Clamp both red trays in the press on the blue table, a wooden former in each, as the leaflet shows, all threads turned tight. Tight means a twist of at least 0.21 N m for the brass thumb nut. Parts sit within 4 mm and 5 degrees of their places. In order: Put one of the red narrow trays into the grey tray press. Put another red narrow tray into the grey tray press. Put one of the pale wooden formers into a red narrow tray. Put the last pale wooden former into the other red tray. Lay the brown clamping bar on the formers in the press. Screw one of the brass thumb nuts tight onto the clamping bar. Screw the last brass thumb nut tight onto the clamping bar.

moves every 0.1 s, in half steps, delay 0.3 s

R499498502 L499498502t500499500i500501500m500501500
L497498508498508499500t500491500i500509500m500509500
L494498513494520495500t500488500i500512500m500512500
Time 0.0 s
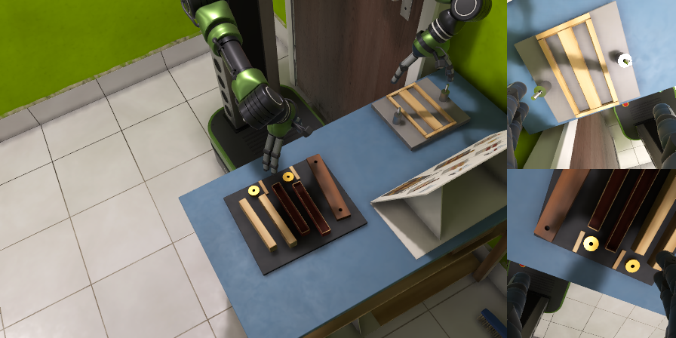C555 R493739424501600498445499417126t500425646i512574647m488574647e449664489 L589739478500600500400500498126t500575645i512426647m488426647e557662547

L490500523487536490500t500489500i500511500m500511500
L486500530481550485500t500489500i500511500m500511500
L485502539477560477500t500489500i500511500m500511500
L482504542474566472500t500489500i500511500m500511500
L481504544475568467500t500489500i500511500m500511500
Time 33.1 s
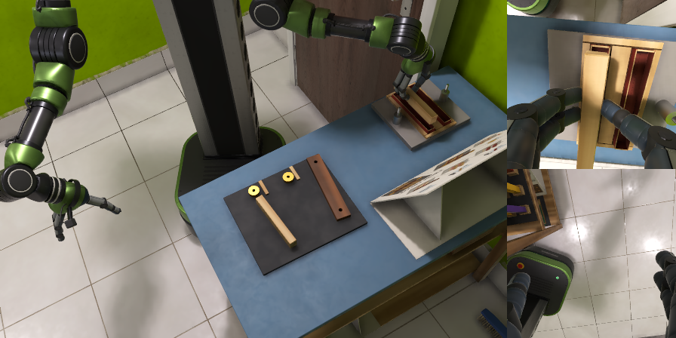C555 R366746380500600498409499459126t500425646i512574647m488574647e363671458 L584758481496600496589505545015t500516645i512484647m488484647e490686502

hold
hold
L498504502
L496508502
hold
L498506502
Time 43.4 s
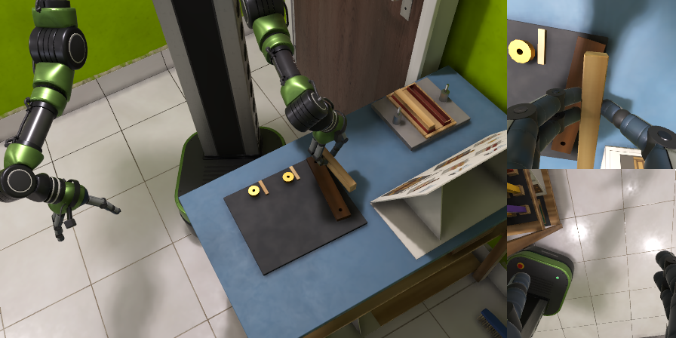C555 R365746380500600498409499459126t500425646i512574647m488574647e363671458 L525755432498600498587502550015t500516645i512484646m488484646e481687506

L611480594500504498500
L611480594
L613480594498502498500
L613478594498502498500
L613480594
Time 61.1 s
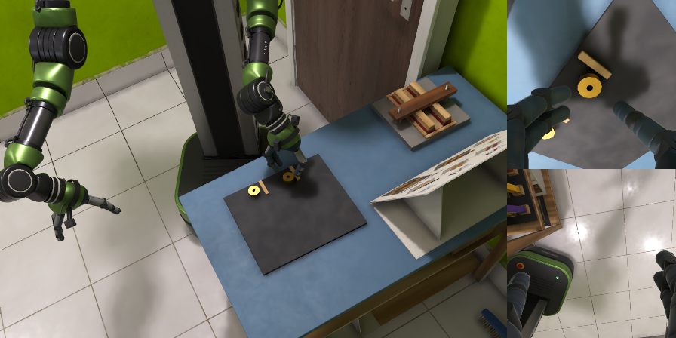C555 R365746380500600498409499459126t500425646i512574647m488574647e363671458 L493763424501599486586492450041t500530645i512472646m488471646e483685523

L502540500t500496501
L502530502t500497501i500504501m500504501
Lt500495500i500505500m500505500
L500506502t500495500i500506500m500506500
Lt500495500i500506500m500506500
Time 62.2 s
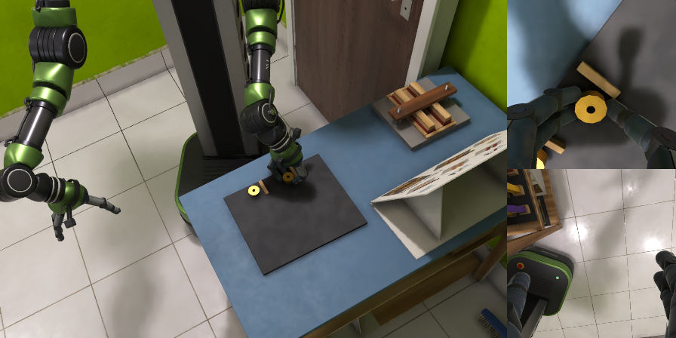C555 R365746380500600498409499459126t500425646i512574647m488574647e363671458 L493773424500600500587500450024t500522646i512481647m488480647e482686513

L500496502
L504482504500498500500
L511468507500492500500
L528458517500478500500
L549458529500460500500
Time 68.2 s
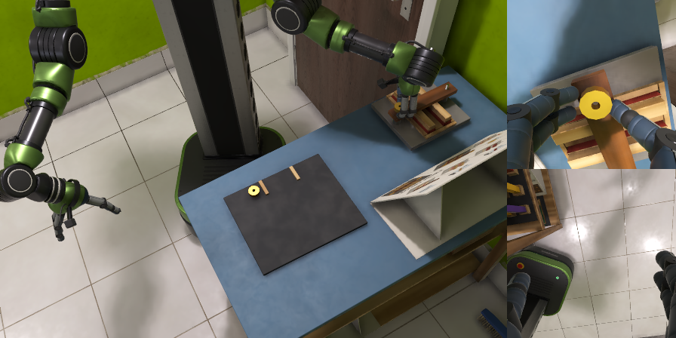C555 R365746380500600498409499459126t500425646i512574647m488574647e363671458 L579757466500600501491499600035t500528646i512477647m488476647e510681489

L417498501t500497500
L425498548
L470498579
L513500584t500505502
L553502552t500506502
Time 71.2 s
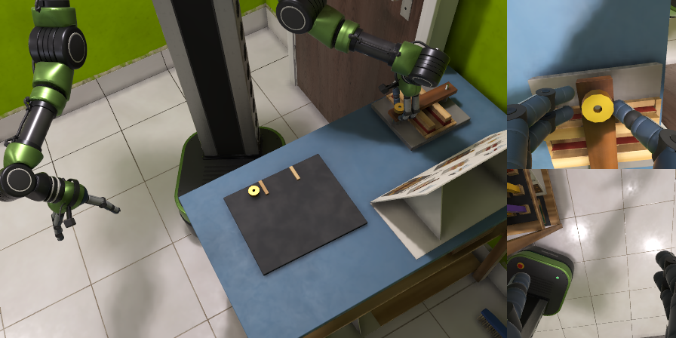C555 R365746381500600497409499459126t500425646i512574647m488574647e363671458 L580758467499600501474499597039t500531646i512474647m488474647e513680488

L415498501t500496499
L426500553
L469500581
L509500585
L524500563t500506501
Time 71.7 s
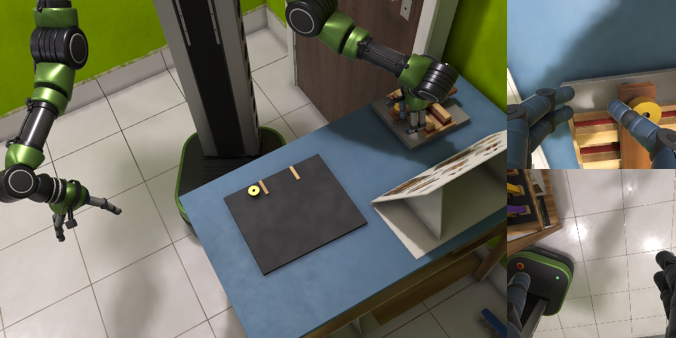C555 R366746380500600498409499459126t500425646i512574647m488574647e363671458 L574758456500600501475499597033t500524645i512474647m488474647e508681487

L522500536
Lt500502501
Lt500499500
hold
hold
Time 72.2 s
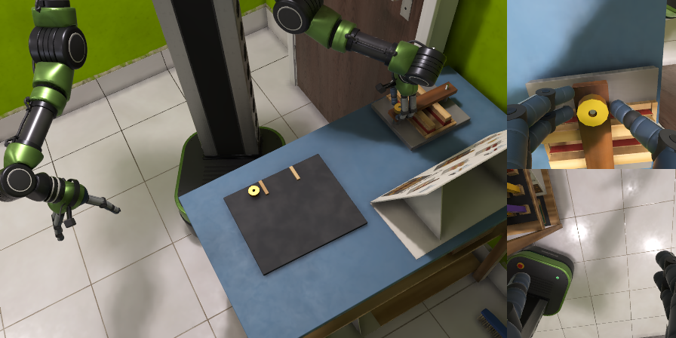C555 R366746381500600497409499459126t500425646i512574647m488574647e363671458 L575758469500600501475499597037t500528645i512474647m488474647e506683492

hold
hold
hold
hold
L498498502
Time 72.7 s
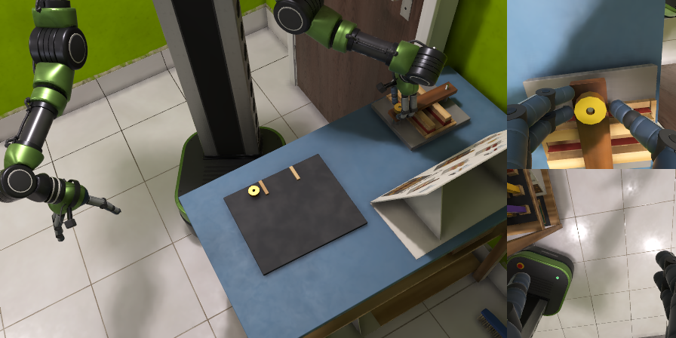C555 R365746380500600498409499459126t500425646i512574647m488574647e363671458 L575758469500600501475499597036t500527645i512474647m488474647e506683492

hold
hold
hold
L527498491498500500500
L551500475
L556498447
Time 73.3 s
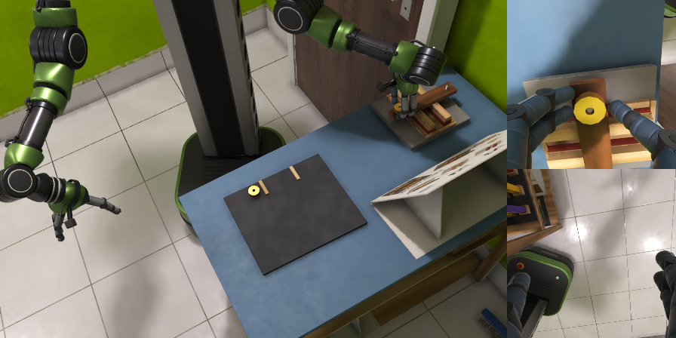C555 R366746380500600498409499459126t500425646i512574647m488574647e363671458 L575758469500600501475499597036t500527645i512474647m488474647e506683492

L534498427498500498500
L484498426t500497500
L437498445t500494499
L418500497
L427500549
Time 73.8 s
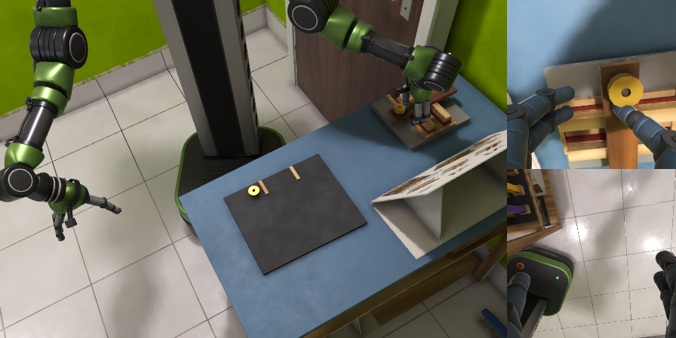C555 R366746380500600498409499459126t500425646i512574647m488574647e363671458 L582758459501600500475500597038t500529646i512474647m488474647e515678485

L469500581t500503501
L513500584t500505502
L553500552t500506502
L576500508t500505501
L569500455
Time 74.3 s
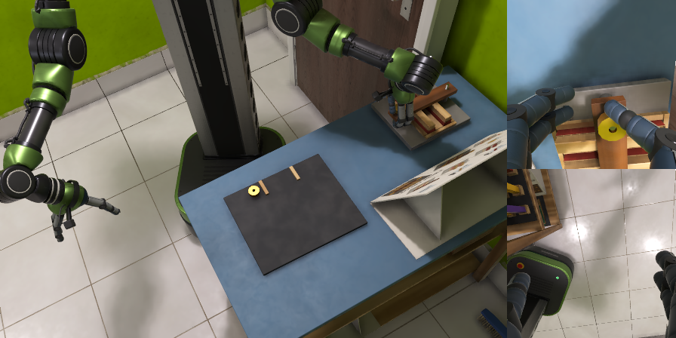C555 R365746380500600498409499459126t500425646i512574647m488574647e363671458 L572758465500600500475500597033t500524645i512474647m488474647e504683491

L542500420
L482498420
L428498442t500496499
L405498502t500496499
L418498558
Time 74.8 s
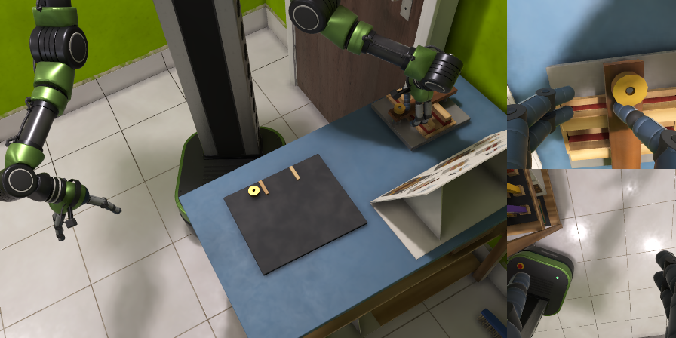C555 R366746380500600498409499459126t500425646i512574647m488574647e363671458 L583758458500600500475500597039t500531646i512474647m488474647e516678484

L471498587
L517500586
L534500558
hold
hold
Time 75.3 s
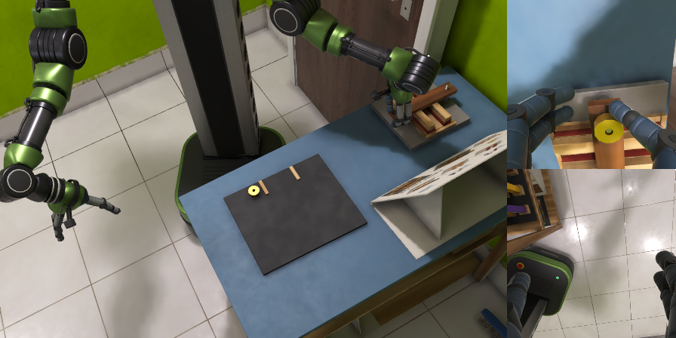C555 R365746381500600498409499459126t500425646i512574647m488574647e363671458 L572758466501600499475501597036t500527645i512474647m488474647e504683492

hold
hold
hold
L497498506t500496500i500505500m500505500
L499500506
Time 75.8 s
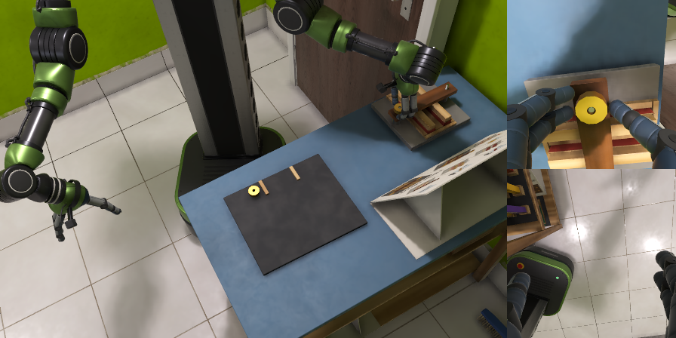C555 R366746380500600498409499459126t500425646i512574647m488574647e363671458 L575758469500600500475500597036t500527645i512474647m488474647e505683492

L499500506t500496500i500505500m500505500
Lt500496500i500505500m500505500
Lt500496500i500505500m500501500
Lt500496501i500500499
Lt500497499i500504499m500505499
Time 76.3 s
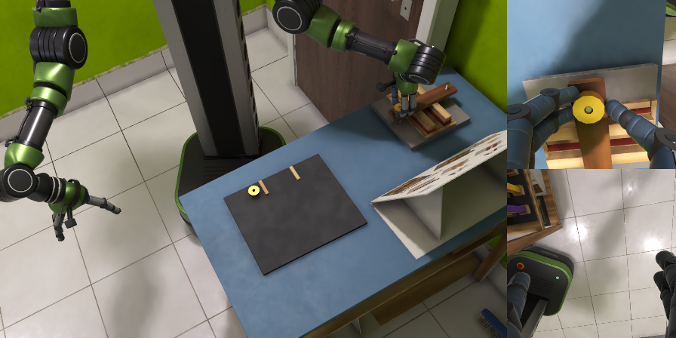C555 R366746380500600498409499459126t500425646i512574647m488574647e363671458 L575758469501600500475500597027t500522645i512479647m488478647e505683492

L498500504500500502500t500489495i500511496m500513496
Lt500481491i500519493m500520493
Lt500478490i500521492m500522492
hold
L500498504502510500500
L500498504502530500500
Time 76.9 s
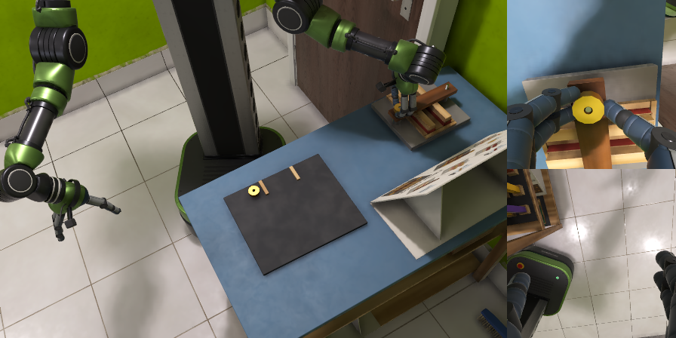C555 R366746380500600498409499459126t500425646i512574647m488574647e363671458 L575759469500600499475500597021t500519644i512481646m488479647e505683492

L500498504502546500500
L500498504500558500500
L500498504500562500500
L500498502500562500500
L500498502500562498500
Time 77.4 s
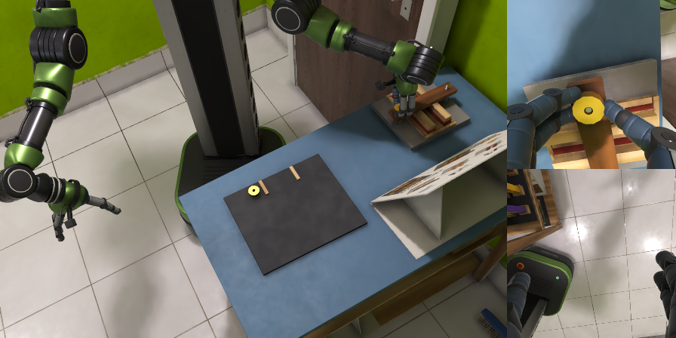C555 R366746380500600498409499459126t500425646i512574647m488574647e363671458 L575759469500600500490500600021t500519644i512481646m488480647e503684493

L498498502500562498500
L498498502500564498500
L498498502502564500500
L498498502502564500500
L498498502502562500500
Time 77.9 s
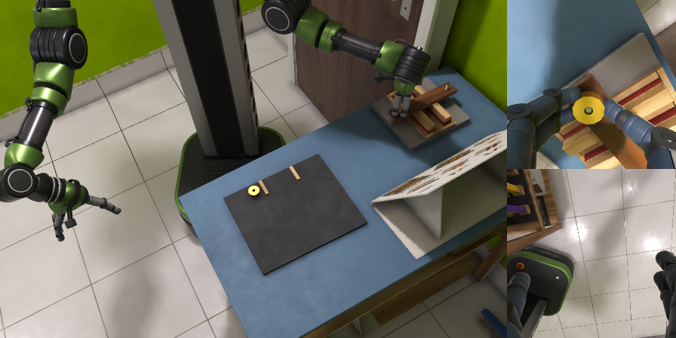C555 R366746380500600498409499459126t500425646i512574647m488574647e363671458 L575759469500600499533501595021t500519644i512481646m488480647e496685497

L498498502500562500500
L498498502500562498500
L498498502500564498500
L498498502500564498500
L498498502500556500500
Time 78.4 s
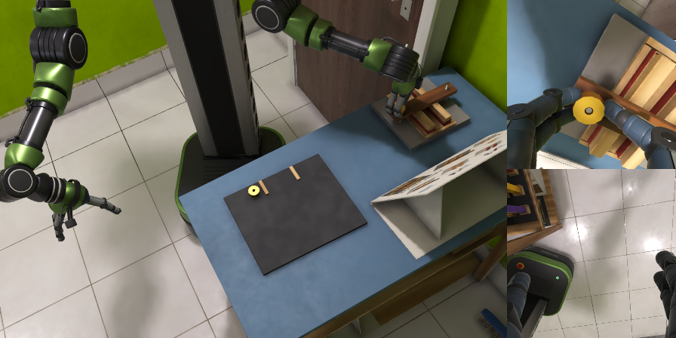C555 R366746380500600498409499459126t500425646i512574647m488574647e363671458 L575759469499600500570500572021t500519644i512481646m488480646e490686500

L498498502500544500500
L498498502500498500500
hold
hold
hold
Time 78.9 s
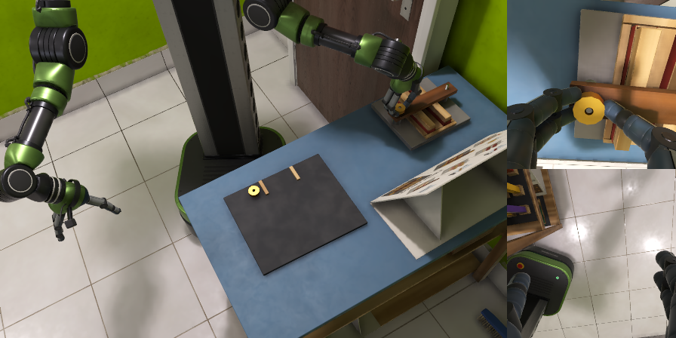C555 R366746380500600498409499459126t500425646i512574647m488574647e363671458 L576759469500600500591500542021t500519644i512481646m488481646e485687503

Li500517493
hold
L500498502500512498500
L500498500500526498500
L498498500500538498500
L498498500500542500500
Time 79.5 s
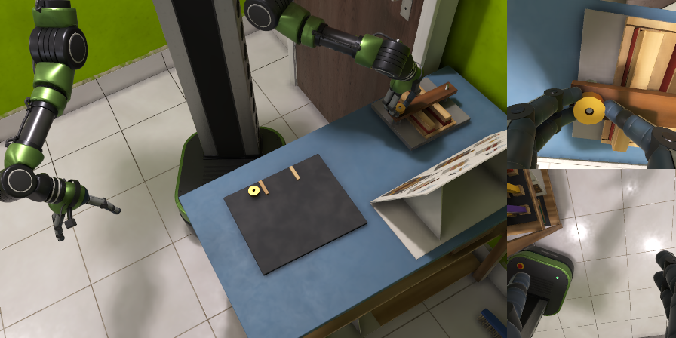C555 R366746380500600498409499459126t500425646i512574647m488574647e363671458 L575759469500600500587500549021t500519644i512482646m488481646e486687502

L498498502500538500500
L498498502500534500500i500519493m500518493
L498498504500524498500
hold
Lt500478490m500515494
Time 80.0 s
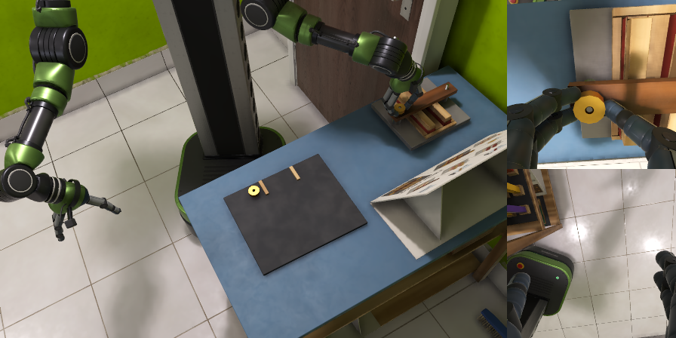C555 R366746380500600498409499459126t500425646i512574647m488574647e363671458 L576759469500600500596500528021t500520644i512481646m488482646e483687504

hold
hold
Lt500485494i500514495m500510496
L497496506t500497499i500503499m500502499
L497496506500502500500t500501500i500499500m500499500
L497494506t500502500i500498500m500498500
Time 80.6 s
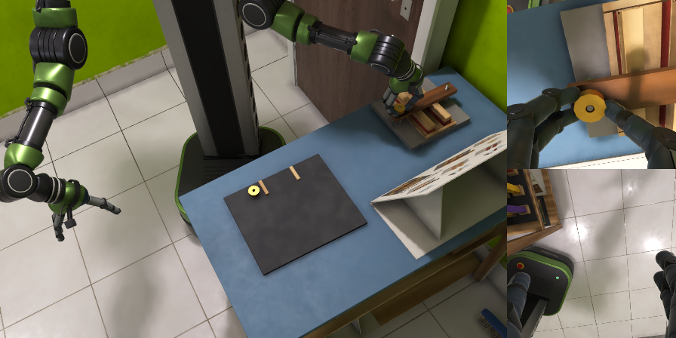C555 R366746380500600498409499459126t500425646i512574647m488574647e363671458 L576759468501600500598499520022t500520644i512480646m488482646e483687504

L498496504t500503500i500497500m500497500
L498498504500496500500t500504500i500496500m500494500
L498502502500478500500t500506500m500494500
L500502502500456500500t500503501m500495500
L500502502500438500500
L502500502500430500500m500499500
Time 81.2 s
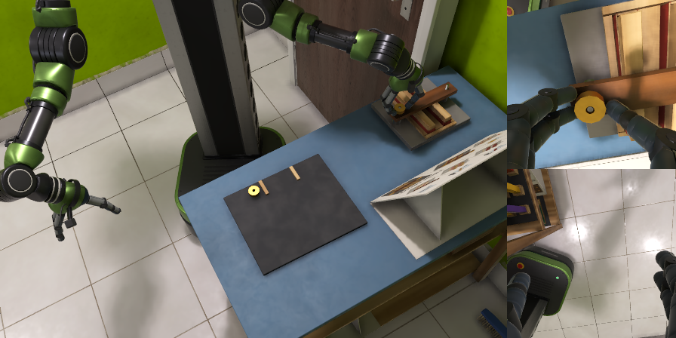C555 R366746380500600498409499459126t500425646i512574647m488574647e363671458 L575758469501600500597499523032t500525645i512475647m488476647e483687504

L500500502500428500500i500499500
L500498502500428500500
L500498502500428500500t500501500
L500500504500428500500m500502500
L500500502500428500500
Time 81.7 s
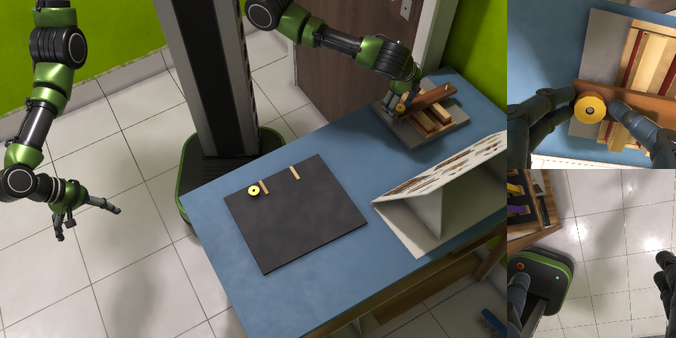C555 R365746380500600498409499459126t500425646i512574647m488574647e363671458 L575759469501600500577500564036t500527646i512474647m488472647e488686501

L500500502500428502500
L500500502500428502500
L500498502500432502500t500496500i500504500m500505500
L498498502500450502500t500495500i500505500m500505500
Lt500495500i500505500m500505500
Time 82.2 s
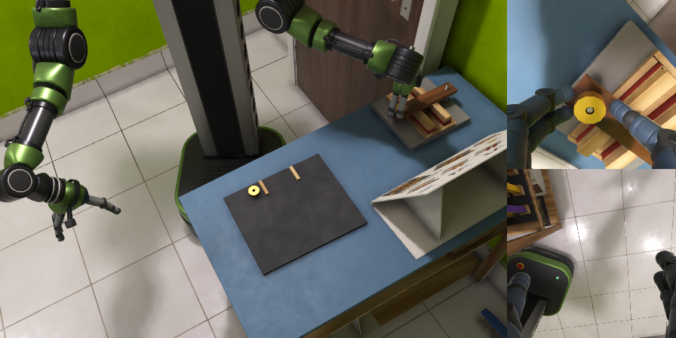C555 R366746380500600498409499459126t500425646i512574647m488574647e363671458 L575759469501600500536500593036t500527646i512474647m488474647e496685496

L498498502500490500500t500495500i500505500m500502500
Lt500495500i500505500m500500499
Lt500498500i500505500
Lt500496499i500503499m500504499
L500500502t500487495i500510496m500512497
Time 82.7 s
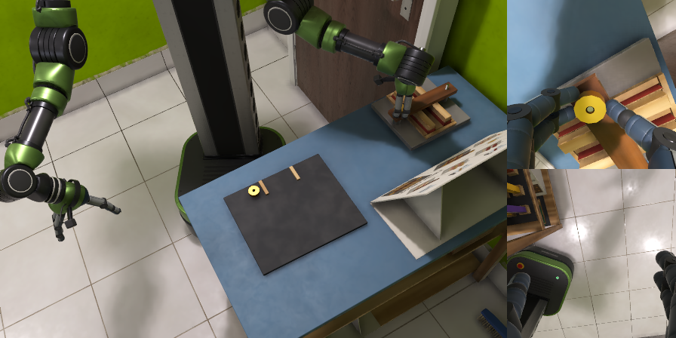C555 R366746380500600498409499459126t500425646i512574647m488574647e363671458 L575758469501600500515500599025t500521646i512480647m488478647e499684495

Lt500478490i500517493m500518494
Lt500476489i500518493m500519494
Lt500482493i500514495m500514496
Lt500484494i500513496m500513496
Lt500482493i500515495m500515495
Lt500484494i500513496m500513496
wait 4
L500498500
hold
hold
